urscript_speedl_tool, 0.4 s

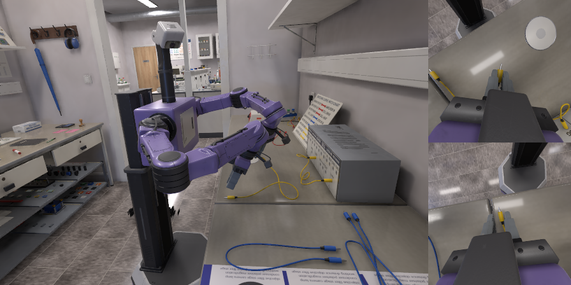R 39 420 788, -42 91 5, 11 0 99, 23. L 161 373 956, -27 91 32, 75 0 66, 11. Base. Camera 486, -2 31 95, 100 6 0

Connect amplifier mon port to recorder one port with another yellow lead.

speedl(in_tool([-0.041, 0.002, 0.067, 0.05, 0.01, -0.10]), a=5) # right
rq_move(191) # right
speedl(in_tool([0.000, 0.000, 0.000, 0.00, 0.00, 0.00]), a=5) # left
rq_move(254) # left
set_base([0.000, 0.000, 0.000])
